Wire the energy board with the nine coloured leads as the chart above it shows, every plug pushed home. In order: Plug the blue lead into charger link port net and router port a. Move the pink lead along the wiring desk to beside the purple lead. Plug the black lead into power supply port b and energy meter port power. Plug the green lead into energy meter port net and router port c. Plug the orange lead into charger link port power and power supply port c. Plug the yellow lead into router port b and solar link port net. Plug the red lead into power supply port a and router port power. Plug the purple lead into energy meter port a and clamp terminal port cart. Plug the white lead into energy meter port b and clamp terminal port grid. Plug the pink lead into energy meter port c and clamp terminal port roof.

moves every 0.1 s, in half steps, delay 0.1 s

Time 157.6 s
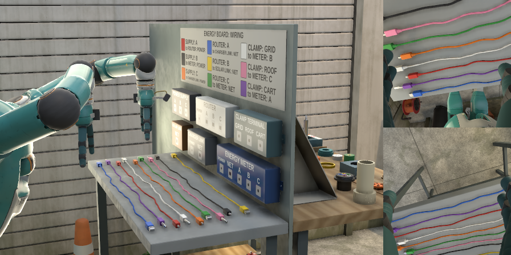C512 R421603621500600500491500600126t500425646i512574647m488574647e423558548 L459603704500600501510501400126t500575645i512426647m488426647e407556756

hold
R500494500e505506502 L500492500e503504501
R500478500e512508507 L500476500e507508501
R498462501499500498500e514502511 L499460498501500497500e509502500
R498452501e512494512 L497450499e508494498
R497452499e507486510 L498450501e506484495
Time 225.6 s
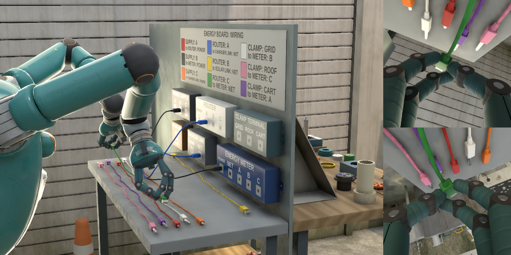C512 R474619582533575442594472518000t500491643i512515647m488495643e468533556 L423618723487574566416527453000t500508644i512484648m488504641e389535731

R477456509502464499500t500521488i500476489m500489493 L496436469499534503500t500474483e468464498
R499448521504464498500t500516492i500480492m500493496 L527428467499534503500t500477486i500531484m500510494e481462489
R516448528504464498500t500513494i500482493m500495498 L544426461501534502500t500483491i500527487m500506497e495462480
R528458535502464499500 L550432452500534500500t500489495i500523490m500501500e506464475
R536474538502464499500 L554436446500536500500i500522490e511466472
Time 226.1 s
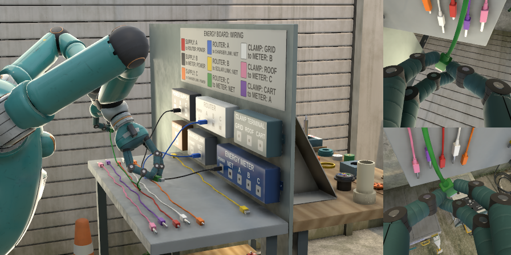C512 R472606587552576460582469548000t500490644i512515647m488495643e463524551 L427599713509574566405527483000t500508643i512484648m488504641e382525730

R545484543503464496500 L555436443500536500500
R549494547503464496500 L554438441500534500500
R551494547503464496500 L552438442500534500500
R551494547504464498500t500517491i500481492m500492495 L552442442500536500500
R550494545504464498500t500515493i500482493m500494496 L553448439500536500500e510474471
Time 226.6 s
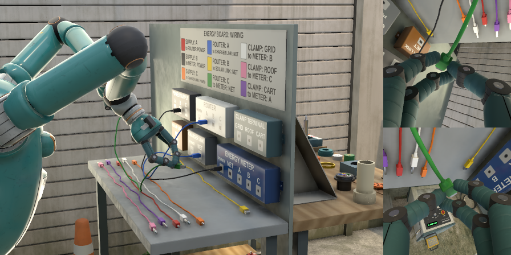C512 R485602600564575482560466572000t500490644i512515647m488495643e462524547 L442582696530574560405526515000t500509644i512484648m488503642e385517722

R550496545503462496500t500516492i500481492m500492496 L552460433500534500500
R549498543503462496500t500520489i500478490m500490494 L548478424500534500500
R549504537504464498500t500523486i500475488m500487492e502512472 L547494418498536501500
R544510528504464498500t500526484i500472487m500485490e501514473 L546504416498536501500
R540514523504464498500t500529481i500469484m500483488e503522465 L546506420499536498500
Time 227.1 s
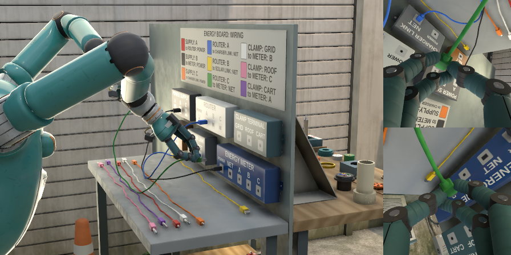C512 R499602612567574507531463587000t500491643i512515647m488494643e463527541 L457575675548575546415526546000t500509644i512484648m488503642e392512713

R538518520504462498500t500528482m500484489e503526465 L550506432499536498500
R539520517505462496500t500522487i500474488m500488493e501520469 L555506454500534500500
R539520517504464498500t500518490i500477490m500492495e501518473 L559508479500534500500t500486493i500523489m500504498
R532516516504470498500t500521488i500474488m500489493 L552506493499530498500t500486494m500503498
R522512509502480499500t500518490i500477490m500491495 L538504500499520498500t500484492i500525488m500505497
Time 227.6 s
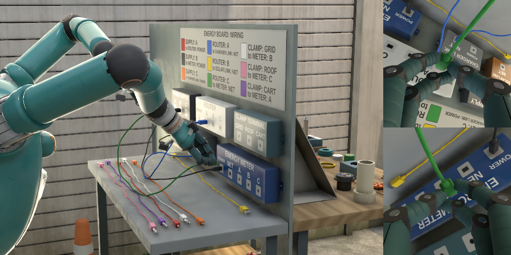C512 R510607618561572532499459591000t500491643i512515647m488494643e464533533 L472577661560575528435526571000t500509644i512484648m488503642e400515708

R512506506502488499500t500513494i500481492m500495497 L521502499500512500500t500488495i500522491m500502499
R505502502502494499500 L508500498i500522490
R500500500
Ri500482493 Lt500487494
hold
hold
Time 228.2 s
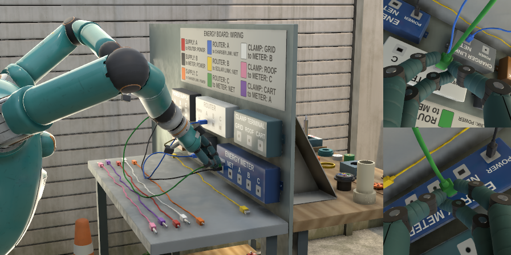C512 R512608619559571538491458591000t500490644i512515647m488495643e464535531 L476577661562575523440526576000t500509645i512485647m488503642e401517710

R502512508
R502524519503498501500
R504534527506494499500
R506538531506494499500
R507536530507496501500
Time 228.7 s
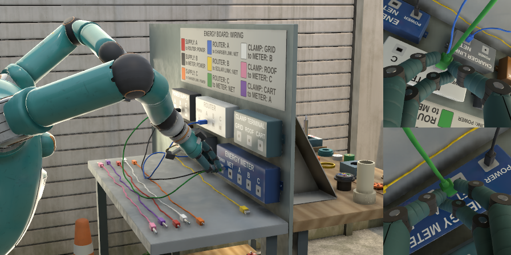C512 R513614624558570542489456589000t500490644i512515647m488495643e466538534 L476577661562575523440526576000t500509645i512485647m488503642e401517710

R510530526506496499500
R510518517
R511506510
hold
R503500501
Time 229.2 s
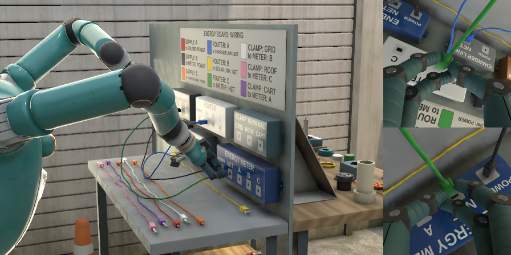C512 R516619629557568545487453587000t500490644i512515647m488495643e469544538 L476577661562575524440526576000t500509645i512485647m488503642e401517710

hold
hold
R503500501501500502500
R506498504500502504500
R508498503
R510500502
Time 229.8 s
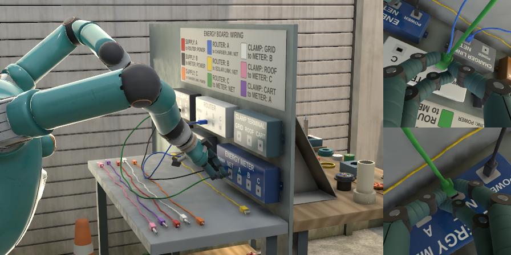C512 R516619629557569545488453587000t500490644i512515647m488495643e470543539 L476577661562575524440526576000t500509645i512485647m488503642e401517710

R510500502
R508500503
R508500503e500492509
R511502504t500518491i500479491m500492495e501496511 Le497496499
Rt500521488i500476489m500489493
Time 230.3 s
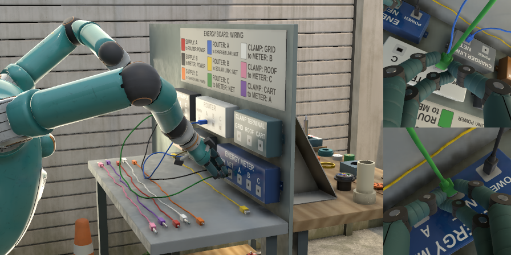C512 R518619630556570545489453587000t500491644i512515647m488495643e470543540 L475577661562574524440526576000t500509645i512485647m488503642e401517710

R510498502t500524485i500473487m500486491
Rt500527483i500470485m500484490
Rt500529480i500468483m500482488
Rt500530479i500466481m500482487
R508500503
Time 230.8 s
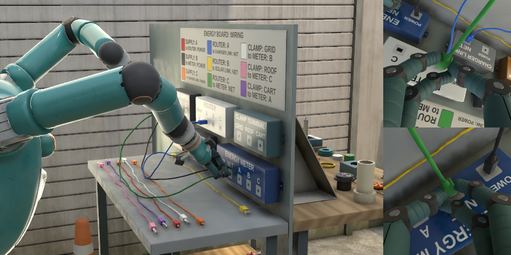C512 R519619630556570545489453588000t500492643i512515647m488493642e470543541 L475577661562574523440526576000t500509645i512485647m488503642e400517710

R512500506t500529480
R514500507
R513502505
R516500506
R519502507
